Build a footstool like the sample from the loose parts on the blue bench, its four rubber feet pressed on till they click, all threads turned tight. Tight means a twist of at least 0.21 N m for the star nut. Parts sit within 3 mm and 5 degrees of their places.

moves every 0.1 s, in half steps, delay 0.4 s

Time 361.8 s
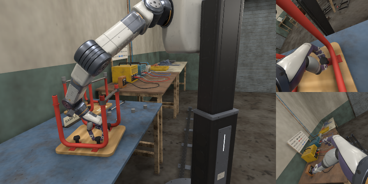C515 R563487611422525557557489582096t515488623i521606624m504606625r487607622l472604602e635540533 L445608442500600500400500496023t517473624i524434625m507435625r490457556l478459551e461508399

L500502498500538498500
L498502496500538500500
L498504496500538500500
L498504496500538500500t500463484m499516493
L498504496498538500500
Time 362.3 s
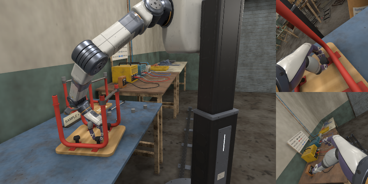C515 R563487611422525557557489582096t515488623i521606624m504606625r487607622l472604602e635540533 L445608442499600500404499529023t517473624i523434625m507435625r490457556l478459551e457508402

L496504496498538500500
L496504496500538500500t497463484m499514494
L496504496500538500500
L494502495500538502500
L494502495500528502500t495463483m500512494
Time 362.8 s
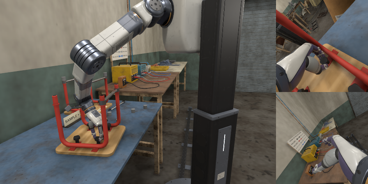C515 R563487611422525557557489582096t515488623i521606624m504606625r487607622l472604602e635540533 L445608442500600500418500558022t519473624i523434625m507437625r490457556l478459551e455508405

L494502495500516500500
hold
L496502498t493464484
hold
Lt496476492i499514496m500508497
